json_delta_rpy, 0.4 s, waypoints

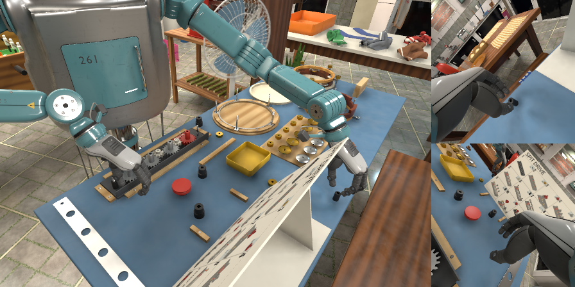R 426 -39 104, 0 0 -100, 77 64 0, 44, tips 15 17 125, 24 76 126, 7 76 126. L 635 454 50, 0 0 -100, -97 -26 0, 21, tips 15 -29 124, 24 -65 125, 7 -65 126. Base. Camera 902 -76 560, -70 39 -60, 48 88 1

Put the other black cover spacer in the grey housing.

{"right": {"position": {"x": -0.2, "y": -0.2, "z": 0.0}, "thumb": {"thumb_x": 0.1, "thumb_y": -0.3, "thumb_z": 0.0}, "index": {"index_x": 0.2, "index_y": 0.0, "index_z": 0.0}, "middle": {"middle_x": 0.0, "middle_y": 0.1, "middle_z": 0.0}}, "left": {"position": {"x": -0.9, "y": 0.2, "z": -24.3}, "grip": 0.12, "thumb": {"thumb_x": 0.0, "thumb_y": -5.0, "thumb_z": 0.0}, "index": {"index_x": 0.0, "index_y": 5.0, "index_z": 0.0}, "middle": {"middle_x": 0.0, "middle_y": 6.0, "middle_z": 0.0}}, "base": {"forward": -0.2, "left": -0.1, "turn_left": 0.0}}
